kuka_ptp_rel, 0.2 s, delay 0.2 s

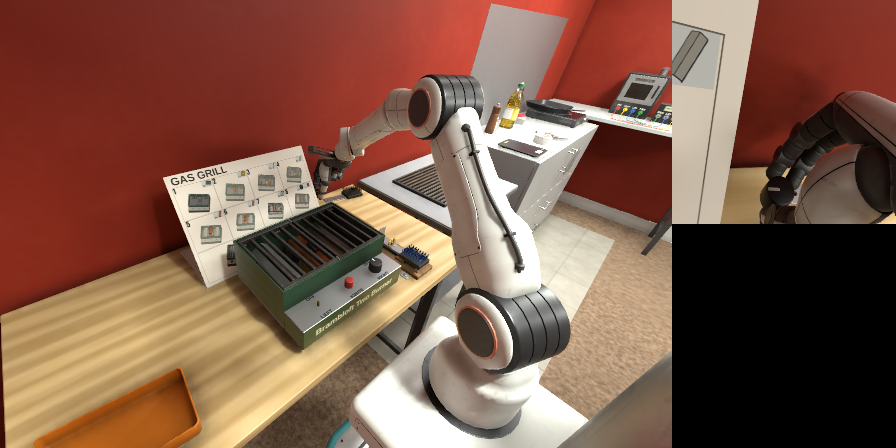R joints 23 41 81 3 19 1, 800 -265 852, 13 13 -98, 85 -53 4, 24, tips 21 43 177, 34 88 178, 8 89 177, -14 61 80, -31 59 72. Torso joints 459. Base. Camera 37 399 1401, 58 -58 -57, -67 -74 7

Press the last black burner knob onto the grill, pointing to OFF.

PTP_REL {A1 -1.36, A2 -6.85, A3 5.50, A4 -8.73, A5 2.14, A6 10.78}
GRIP(9.9)
